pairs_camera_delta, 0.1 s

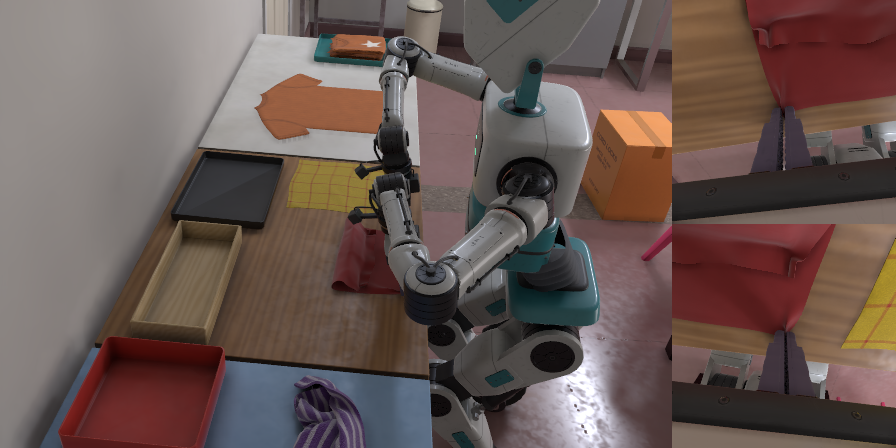R 177 22 1630, 19 82 54, 10 -57 82, 1. L 155 142 1460, 18 82 55, 11 -57 81, 4. Base. Camera 964, 5 -82 -58

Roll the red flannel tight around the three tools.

R: position x=+0 y=+1 z=+2 rotation rx=+0.3 ry=+0.1 rz=-0.2 grip=-1 | L: position x=+0 y=+2 z=+0 rotation rx=-0.3 ry=+0.2 rz=-0.3 grip=+3 | base forward=+0 left=+0 turn_left=+0.0
